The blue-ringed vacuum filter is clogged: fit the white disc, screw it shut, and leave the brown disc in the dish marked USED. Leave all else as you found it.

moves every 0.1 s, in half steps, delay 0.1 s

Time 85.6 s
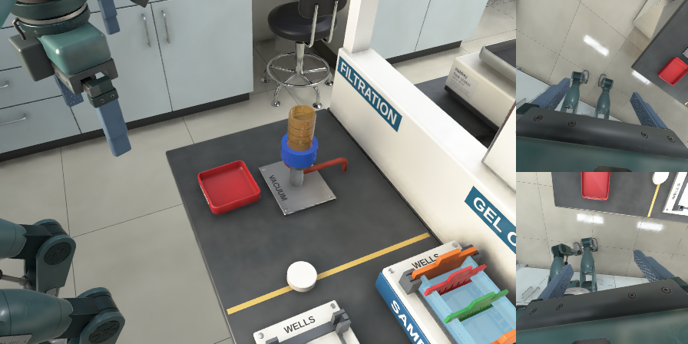C547 R450584346500600499566500425110e445543273 L430588421500600500566500425110e368544462

hold
R511502506500504500500
R531504512500512500500
R555506523500522500500
R580510535500530500500
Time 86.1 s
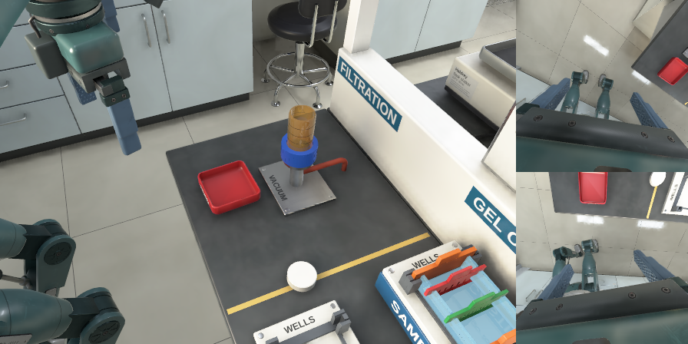C547 R455585348499600500561500421110e446541274 L430587421500600500566500425110e368544462

R593512541500534500500
R597512543500536498500
R597512543502536498500
R597512543502536498500
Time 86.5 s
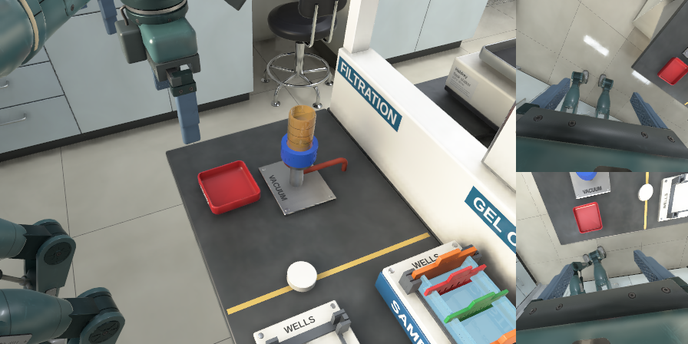C547 R475587357499600499539499408110e449533285 L430588421500600500566500425110e368544462

R597512543500538498500
R597512543500538498500
R597512543502536498500
R597512543502536498500
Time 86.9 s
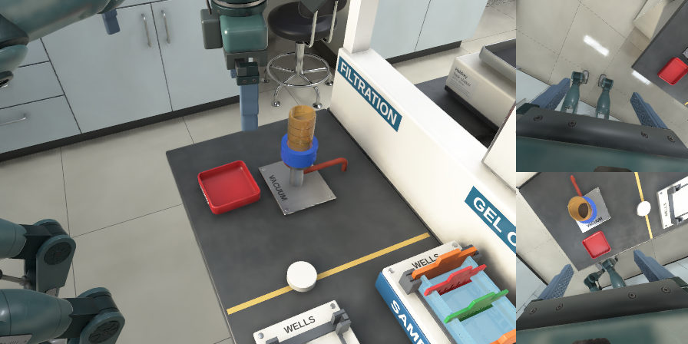C547 R496590366499600499511499401110e454529302 L430588421500600500566500425110e368544462

R582510537502532498500
R561506528500524500500
R536502515500540500500e514518534
R513502506502574498500e507510507
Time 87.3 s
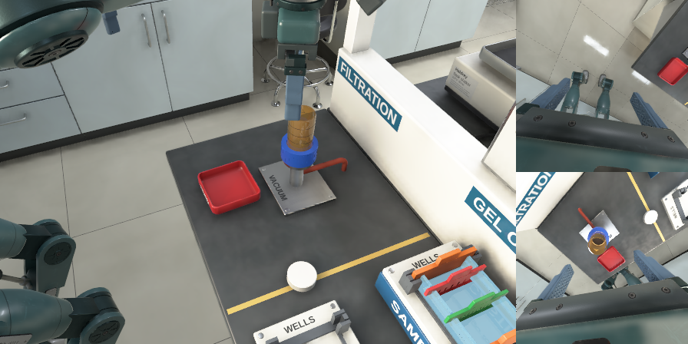C547 R512592373499600499488499401110e460531319 L430588421500600500566500425110e368544462

R502500500502598498500e500500498
R500498500500606500500e500502498
R500500500500606500500
R500502500500604500500e500500498
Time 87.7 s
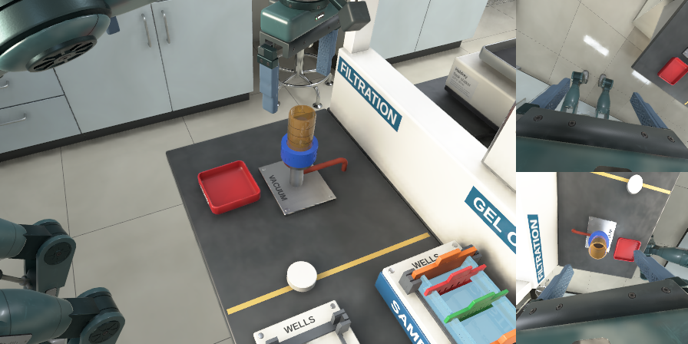C547 R513592373500600500424500434110e461533320 L430587421500600500566500425110e368544462

R498498500502576500500
R500500500502536500500
R500500500500508500500
hold
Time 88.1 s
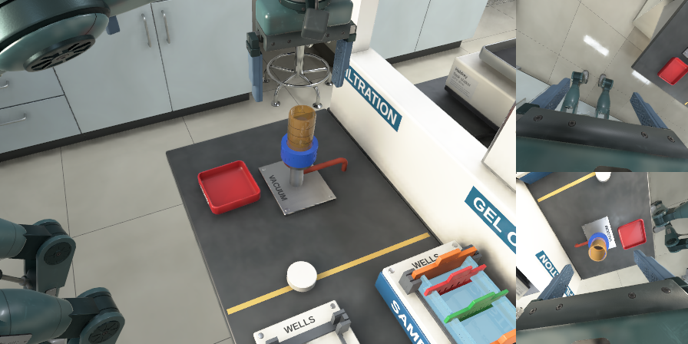C547 R513592373500600500403500474110e461533319 L430588421500600500566500425110e368544462

R500500500500500500465
R502512500500502500500
R506530501500508500500
R510558501500516500500
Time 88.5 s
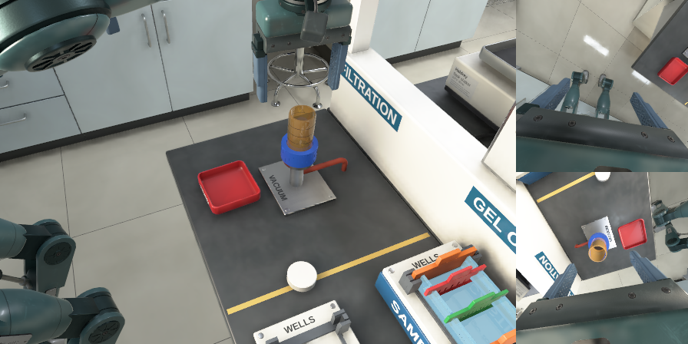C547 R513594373500600500403500475092e461533320 L430587421500600500566500425110e368544462

R512582500500526500500e518532504
R510594499500532500500
R506594501500532500500
R500578500500528500500
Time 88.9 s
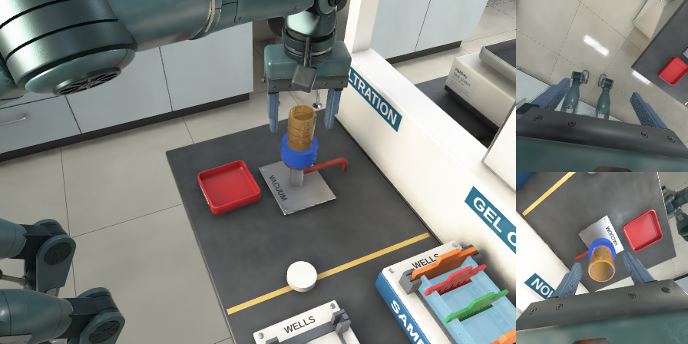C547 R515612373500600500400500496075e464539321 L430588421500600500566500425110e368544462

R500556500500522500500
R500532500502514500500
R500512500
hold
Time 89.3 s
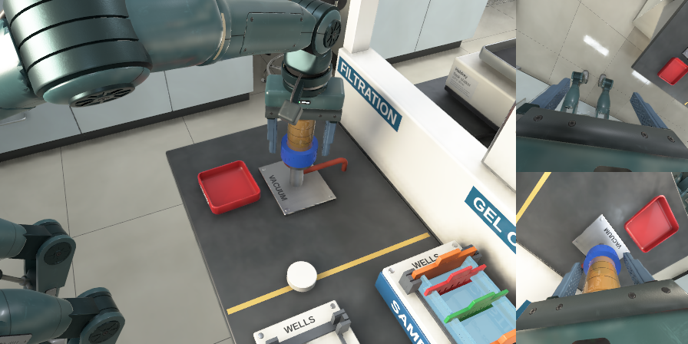C547 R515622374500600500400500510075e466543323 L430588421500600500566500425110e368544462

hold
R500500500500498500477
hold
hold
hold
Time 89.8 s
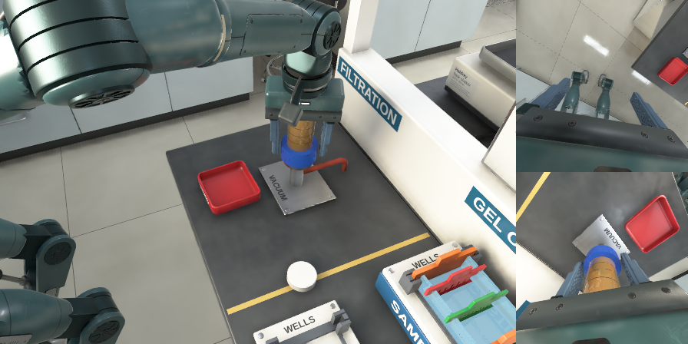C547 R515623373500600500400500509062e466543322 L430588421500600500566500425110e368544462

hold
hold
R500500500500492500500
R500498502498456500490
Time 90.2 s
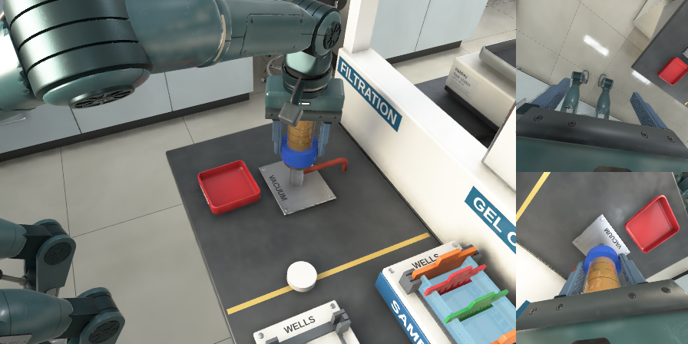C547 R515623373500600500400500509059e466543322 L430588421500600500566500425110e368544462

R500498502498418498500
R500498502500402498500
R498498502500398498500
R498498502500400498500
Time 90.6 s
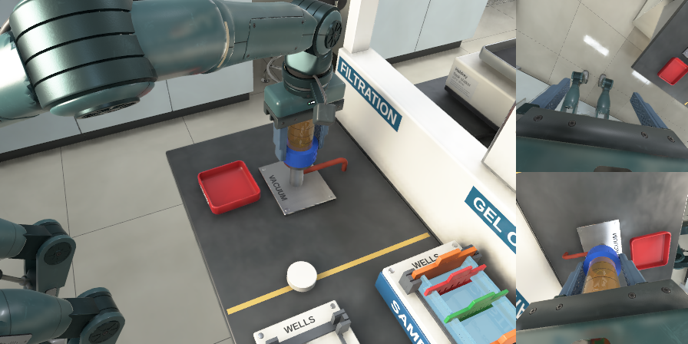C547 R516622374500600500413500451059e467545321 L430588421500600500566500425110e368544462

R498498502500402498500
R498498502500400498500e506516489
R498498502500400498500
R496498499500402500500
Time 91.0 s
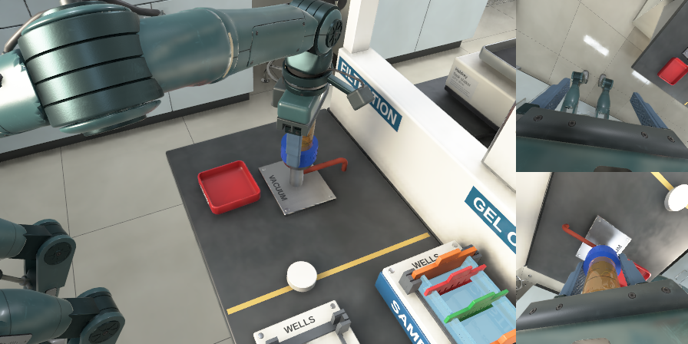C547 R516622374500600500479500402059e468548319 L430588421500600500566500425110e368544462

R496498499500400500500
R496498499500400500500
R496498499500412500510
R496498497500448500508
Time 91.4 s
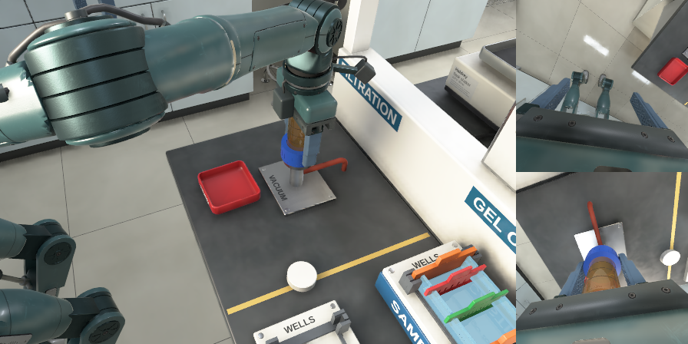C547 R516622374500600500542500409060e468550319 L430588421500600500566500425110e368544462

R500498500500482498500
hold
R500500500500510500500
R498500500502552500500e500500498
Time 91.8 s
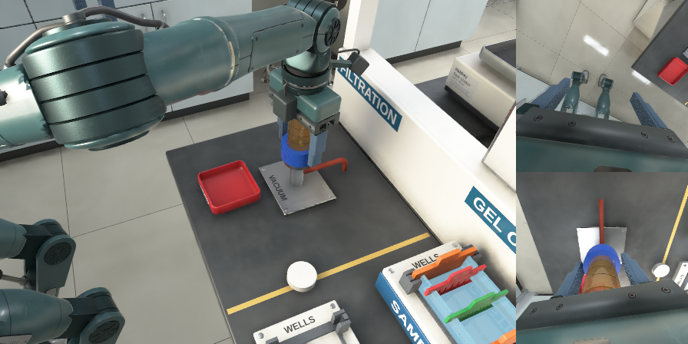C547 R515622374500600500555500416067e468550318 L430588421500600500566500425110e368544462

R500500500502592500500
R500500500500608502500
R500500500500610502500
R500500500500610500500e497490504
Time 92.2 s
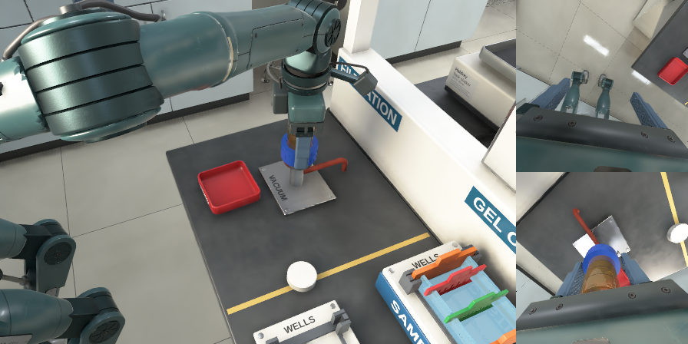C547 R515622374500600500491500400067e468549319 L430588421500600500566500425110e368544462

R500500500500610500500
R500500500500610500500
R500500500500610500500
R500498500502610500500
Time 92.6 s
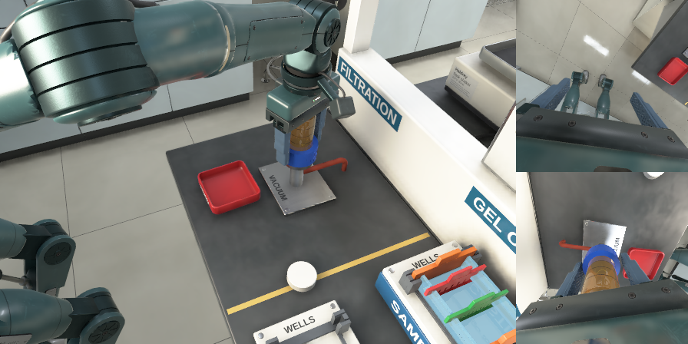C547 R515622374500600500420500440067e467546320 L430588421500600500566500425110e368544462

R500500500502610500500
R500500500500610500500e495490507
R500500502500610500500
R500500502500610500500
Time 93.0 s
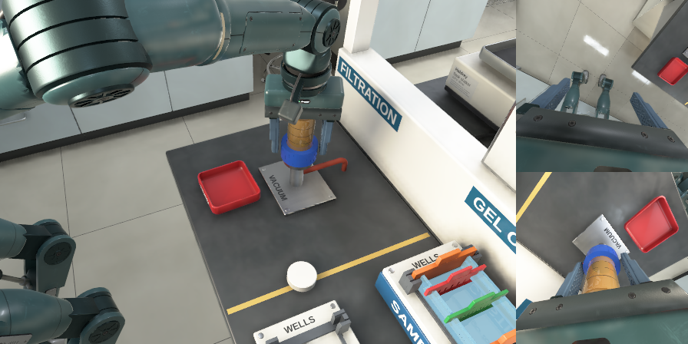C547 R515622374500600500402500519067e466543322 L430588421500600500566500425110e368544462

R500500500502610500500
R500498500502610500500e498494502
R500500498500610502500e503508494
R500502498500610502500
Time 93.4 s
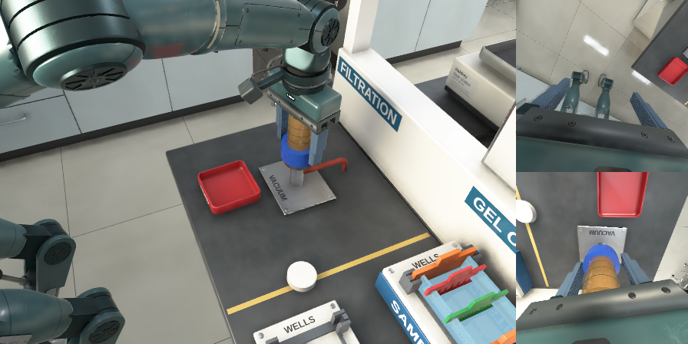C547 R515622374500600500448500586067e465540324 L430587421500600500566500425110e368544462

R500502500500610500500e500500500
R500498502500610500500e500500498
R500500500502610500500e502502498
R500500500500610500500e500500500
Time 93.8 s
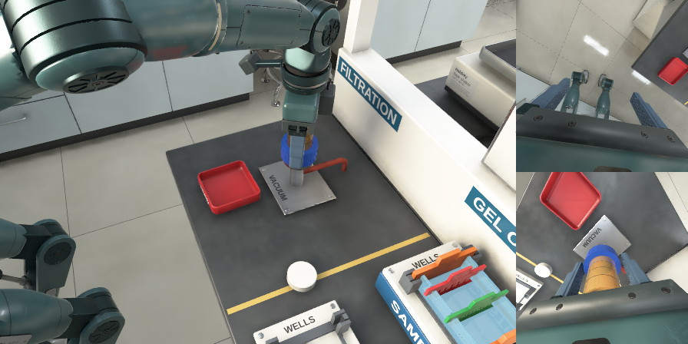C547 R515622374500600500529500596067e465541324 L430587421500600500566500425110e368544462

R500500500500610502500e500502500
R500500500500610500500
R500500500500610500500e500500500
R500498500502610500500
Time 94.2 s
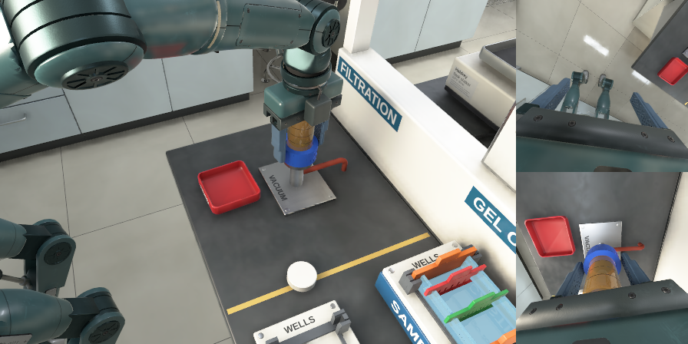C547 R515622374500600500590500543067e465540325 L430588421500600500566500425110e368544462

R500502498502600500500e497494504
R500500500500558500500
R500500502500518500500
hold
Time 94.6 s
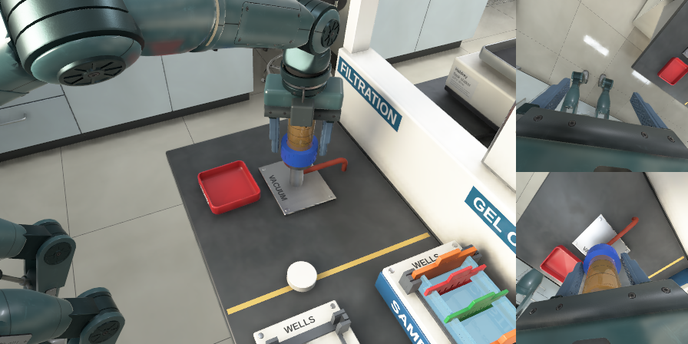C547 R515622374500600500599500487067e464540325 L430588421500600500566500425110e368544462

R500500500500500500485
hold
hold
hold
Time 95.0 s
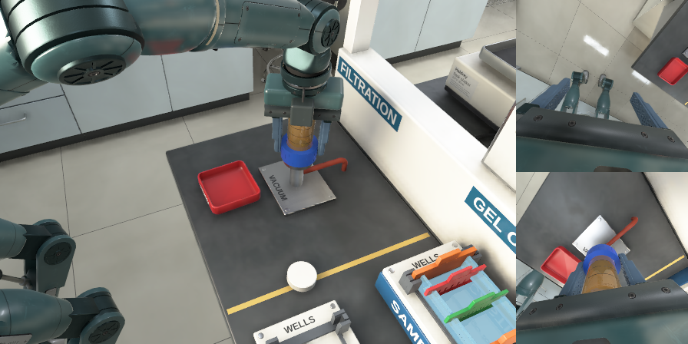C547 R515622374500600500599500486059e464540325 L430588421500600500566500425110e368544462

R500500500500488500500
R498500500500448500492
R498500500500410500500
R498500500500394500500
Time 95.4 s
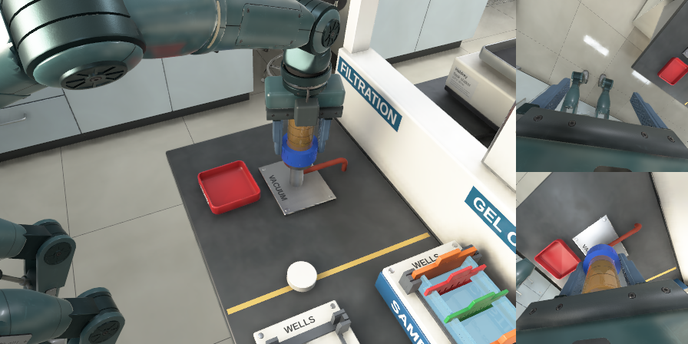C547 R515622374500600500599500513058e465540325 L430588421500600500566500425110e368544462

R498500500498390500500e508520485
R498500500498390500500
R498500500500390500500
R498500500498388500500
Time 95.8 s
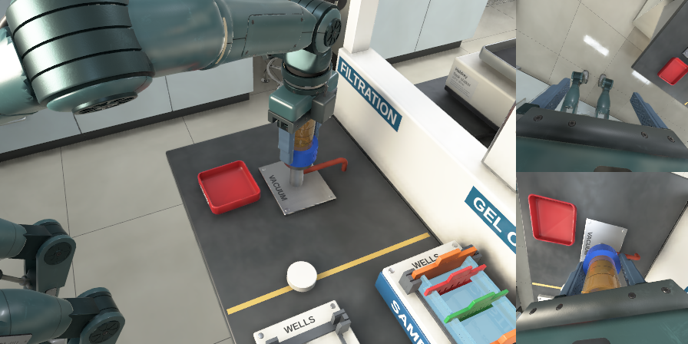C547 R515622374500600500558500582058e466544322 L430588421500600500566500425110e368544462

R498500500498388498500
R498500500500390498500e506514489
R498500500500390500500
R498500500500390500500
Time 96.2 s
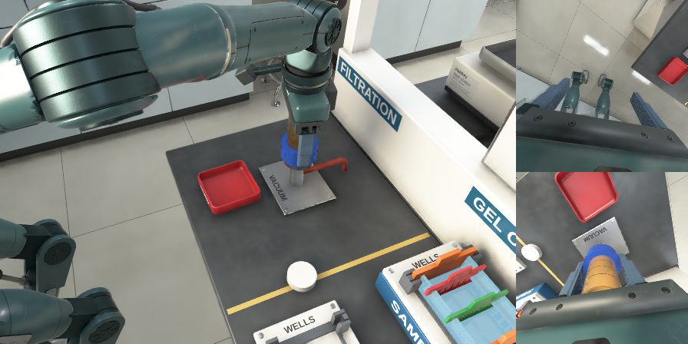C547 R515622374500600500478500597058e467547320 L430588421500600500566500425110e368544462

R498500500500390498500
R498500500500390498500e504514488
R498500498498390498500
R498500498498390498500e500500498
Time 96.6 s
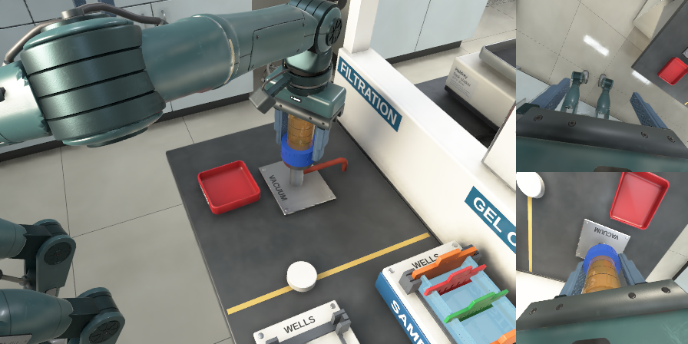C547 R515622374500600500413499549058e468549318 L430588421500600500566500425110e368544462

R498500498498390498500
R498500498498390498500
R500500498498390498500e498496500
R500500498501388496500
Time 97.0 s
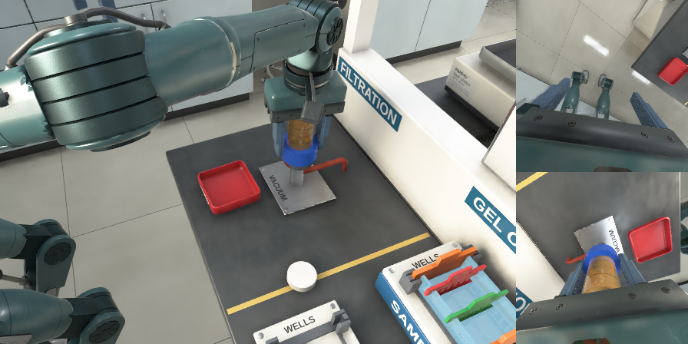C547 R515622374499600500405499468058e468550318 L430588421500600500566500425110e368544462

R500500498501388496500
R500500500501390496500e498496498
R500500500501390496500
R500500500501390496500
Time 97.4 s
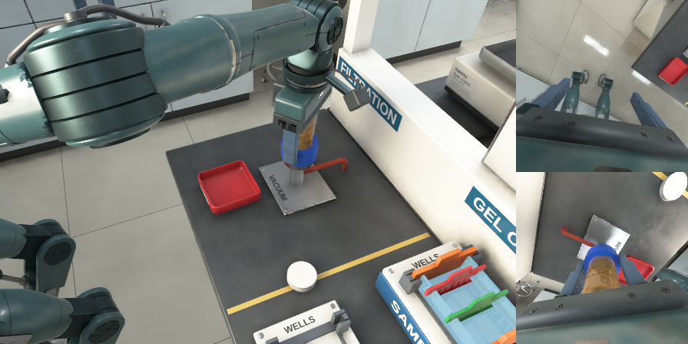C547 R515622374499600499460499408058e468550319 L430588421500600500566500425110e368544462

R500500500502390498500e499498494
R500500500502390498500
R500500500502400498500
R500500500502440500500
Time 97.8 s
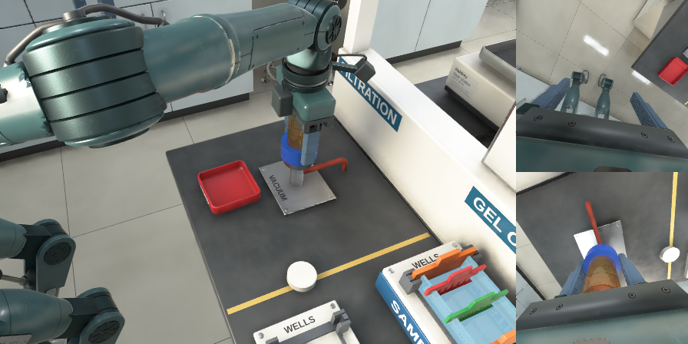C547 R515621374500600499540499409058e468550318 L430588421500600500566500425110e368543462

hold
R500500500502498500500
hold
R500500500502500500510
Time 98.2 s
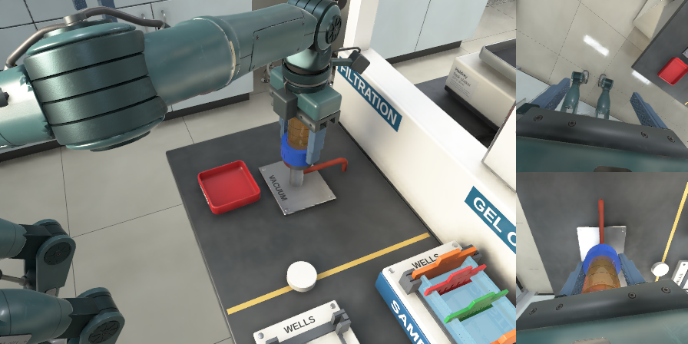C547 R515621374500600499555499417058e468550318 L430588421500600500566500425110e368544462

R500500500502500500509
hold
hold
R500500500500510500500
